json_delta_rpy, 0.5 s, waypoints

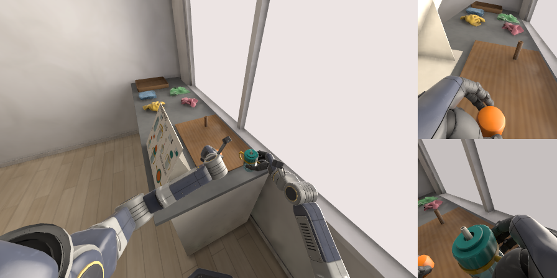R 567 -106 133, 38 74 -56, 92 -36 15, 52, tips 15 14 124, 21 82 126, 5 81 125, -12 79 122, -27 76 109. L 612 56 104, 60 -37 -71, -53 -85 0, 41, tips 15 -19 124, 24 -74 125, 6 -75 125, -10 -42 57, -22 -42 52. Base. Head 10 40. Camera 118 14 624, 75 13 -65, 17 -99 0

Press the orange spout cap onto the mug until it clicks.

{"right": {"position": {"x": -0.7, "y": 20.8, "z": 0.4}, "grip": 0.39, "thumb": {"thumb_x": 2.9, "thumb_y": 42.5, "thumb_z": -13.9}, "index": {"index_x": -0.6, "index_y": -24.9, "index_z": -4.9}, "middle": {"middle_x": 0.5, "middle_y": -14.0, "middle_z": -3.6}, "ring": {"ring_x": 0.6, "ring_y": -3.6, "ring_z": -1.1}, "little": {"little_x": 0.0, "little_y": -0.1, "little_z": 0.0}}, "left": {"position": {"x": -27.7, "y": -22.3, "z": 88.2}, "rotation": {"roll": -1.2, "pitch": -2.2, "yaw": -7.4}, "grip": 0.27, "thumb": {"thumb_x": 0.7, "thumb_y": -11.3, "thumb_z": -2.0}, "index": {"index_x": -0.5, "index_y": 5.3, "index_z": -0.7}, "middle": {"middle_x": -0.2, "middle_y": 6.6, "middle_z": -1.9}, "ring": {"ring_x": -0.1, "ring_y": -1.1, "ring_z": -0.6}, "little": {"little_x": 0.5, "little_y": 0.4, "little_z": 0.2}}, "head": {"pan": -0.2, "tilt": 0.0}}
